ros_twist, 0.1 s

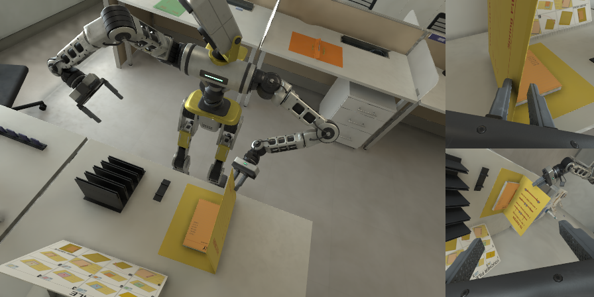R 369 -317 334, 17 87 -46, -69 43 58, 110. L 384 222 123, 90 -26 -34, -37 -87 -33, 24. Base. Camera 910 161 1064, -59 -3 -80, -29 94 17

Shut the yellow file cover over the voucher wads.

right_twist: {linear: {x: 0.000, y: 0.000, z: 0.000}, angular: {x: 0.00, y: 0.00, z: 0.00}}
right_gripper: {position: 0.110}
left_twist: {linear: {x: 0.050, y: -0.122, z: -0.041}, angular: {x: 0.55, y: -0.18, z: -0.32}}
left_gripper: {position: 0.040}
cmd_vel: {linear: {x: 0.000, y: 0.000}, angular: {z: 0.00}}
